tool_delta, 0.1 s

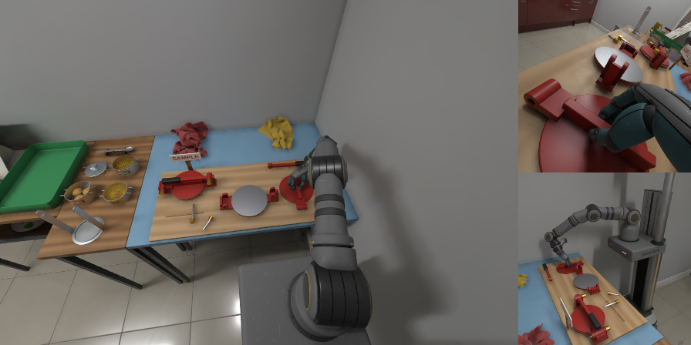R 164 744 496, 4 95 -31, -99 0 -13, 8, tips 14 29 104, 17 49 105, 4 49 105. Base. Camera 777, 0 79 62, 100 0 0

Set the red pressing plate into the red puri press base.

R500500500500500500492t503529485i500481491m500487493
